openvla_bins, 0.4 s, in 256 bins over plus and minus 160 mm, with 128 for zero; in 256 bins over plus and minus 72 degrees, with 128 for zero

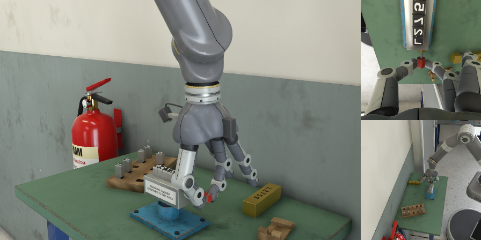R 46 134 690, 5 96 27, 71 -22 67, 11, tips 0 -19 174, 30 105 172, 0 16 177, -30 105 172. Camera 377, 0 -97 -23

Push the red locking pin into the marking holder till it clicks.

118 126 139 128 128 128 0 128 128 128 128 124 130 128 128 128 128 130 126
